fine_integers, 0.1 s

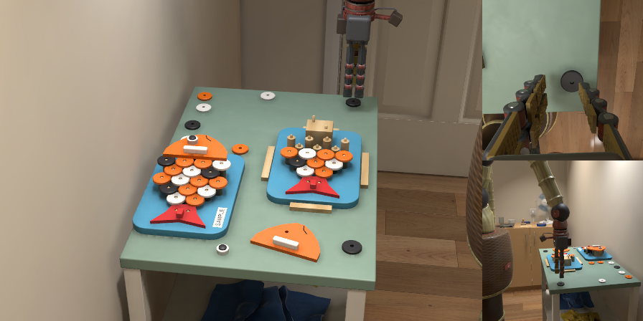R 546 -70 841, 0 1 -100, 50 -87 -1, 43. Base. Camera -243 1334 1669, 52 -65 -55, -79 -62 -2
54558,-6957,84093,-30284,-8025,-28,4291,0,0,0

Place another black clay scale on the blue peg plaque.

55259,-8286,82336,-30386,-8057,-77,4292,16,-6,-1
